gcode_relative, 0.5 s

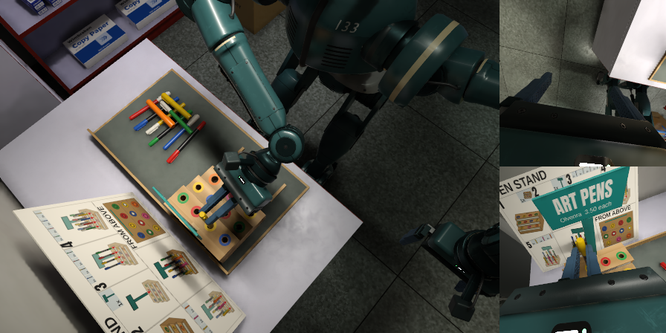R 565 107 188, 86 -16 -48, -18 -98 0, 13. L 338 473 188, 0 0 -100, 0 -100 0, 110. Base. Camera 598 267 824, -24 -25 -94, -70 72 -2

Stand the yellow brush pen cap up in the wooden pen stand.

T1 G91 G1 X-0.4 Y-0.2 Z-0.2 A0.0 B0.0 C0.0 S24.0
